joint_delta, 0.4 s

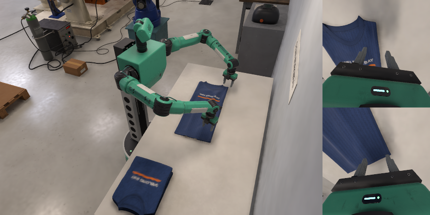R joints 94 15 -115 79 -77 70 -25, 634 -54 106, -8 -2 -100, 99 -10 -7, 56. L joints 79 69 -94 94 87 -80 -70, 550 476 105, -8 -1 -100, 99 -10 -8, 57. Torso joints 678. Base. Camera 1110 -1150 1429, -46 57 -69, 81 58 -7

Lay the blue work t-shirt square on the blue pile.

R513493490566486471707503 L496480504532483501419503
